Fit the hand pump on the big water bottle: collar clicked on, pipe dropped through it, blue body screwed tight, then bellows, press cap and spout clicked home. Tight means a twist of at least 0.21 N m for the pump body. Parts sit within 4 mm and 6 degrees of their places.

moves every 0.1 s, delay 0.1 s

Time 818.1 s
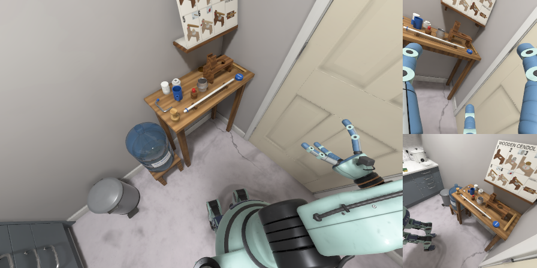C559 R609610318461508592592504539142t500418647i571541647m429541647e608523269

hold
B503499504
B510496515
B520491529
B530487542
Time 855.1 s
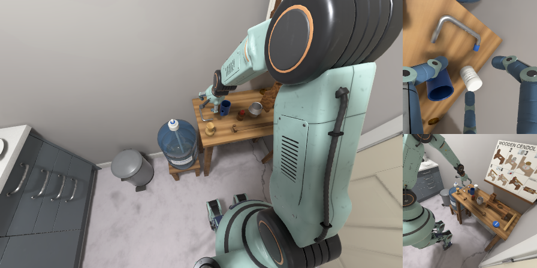C559 R517638393489593536459463583074t500455647i539523647m461522647e537521307

R535502513482473486500
R531503511481477489500
R526506509482481491500
R518507506487486494500
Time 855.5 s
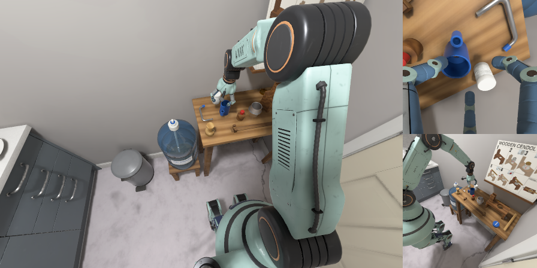C559 R529639396496599510430490570074t500455647i539523647m461522647e540532318

R510507503493492497500
R504505500497496499500
R501503499
R500501500
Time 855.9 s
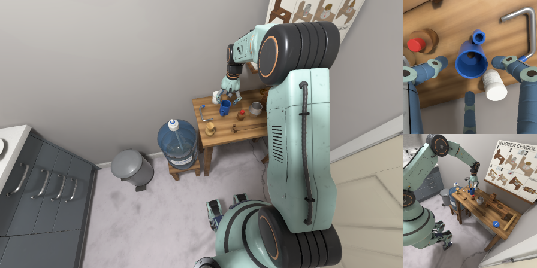C559 R534642397500600500422500562074t500455647i539523647m461522647e541536322

hold
hold
hold
hold
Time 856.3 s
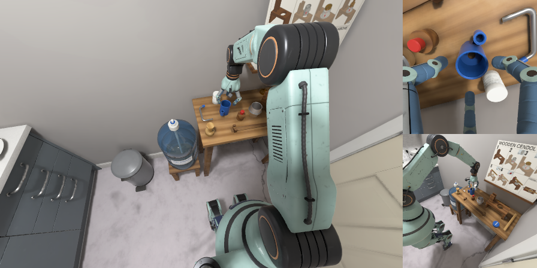C559 R534642397500600500422500562074t500455647i539523647m461522647e541536322

hold
hold
hold
hold
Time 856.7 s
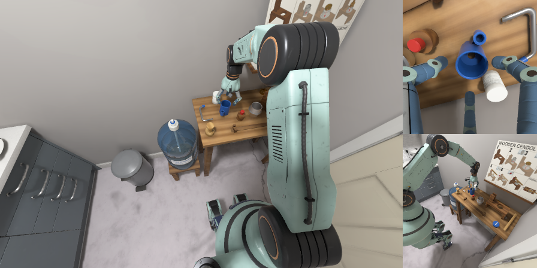C559 R534642397500600500422500562074t500455647i539523647m461522647e541536322

hold
hold
R500501500
R500503499
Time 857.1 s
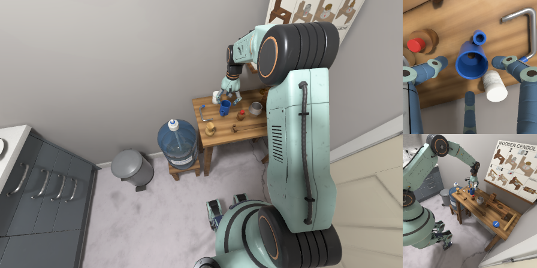C559 R534642397500600500422500562074t500455647i539523647m461522647e541536322

R499505498
R499505498
R499505498
R499505499
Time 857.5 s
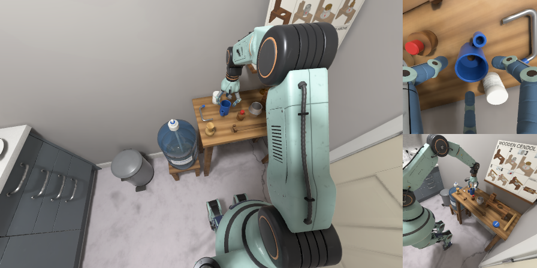C559 R533644397500600500422500562074t500455647i539523647m461522647e541536322

R499505499
R500506499
R500506499
R500506500
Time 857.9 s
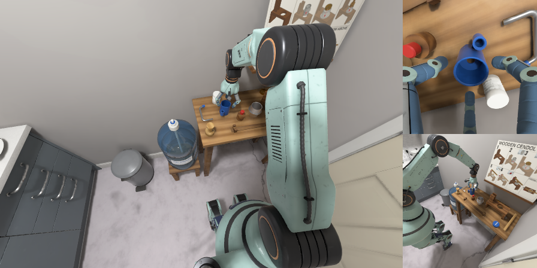C559 R533647396500600500422500562074t500455647i539523647m461522647e540537323

R500506500
R500506500
R500506500
R500505500
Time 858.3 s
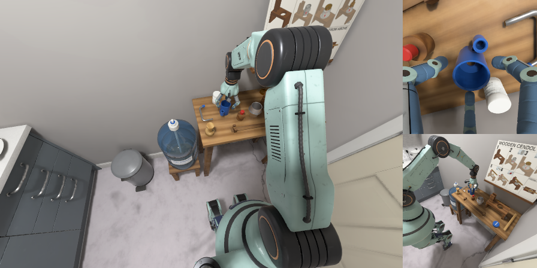C559 R533649396500600500422500562074t500455647i539523647m461522647e540539324

R500505500
R500505500
R500504500
hold
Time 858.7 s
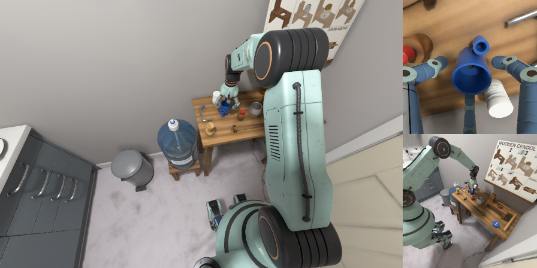C559 R533651396500600500422500562074t500455647i539523647m461522647e540540324

hold
Rt500508500i493496500m507496500
Rt500512500i490494500m510494500
Rt500512500i489494500m511494500
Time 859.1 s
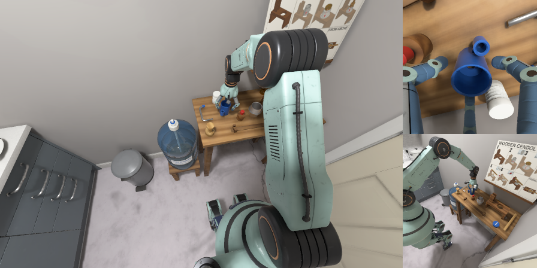C559 R533651396500600500422500562061t500462647i534520647m466519647e540540324

Rt500502499i498498499m502499499
Rt500508497i487493495m512493495
Rt500520492i472485487m527485487
Rt500531486i462479477m538479477
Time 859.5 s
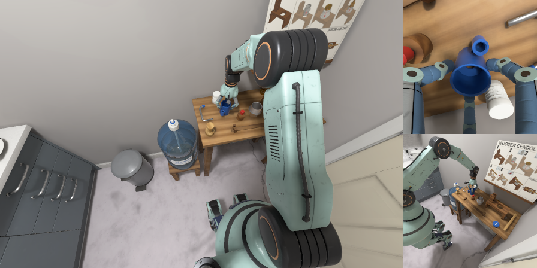C559 R533651396500600500422500562052t500467646i530517646m470516646e540540324

Rm538480478
Rt500528487
Ri463479478
hold
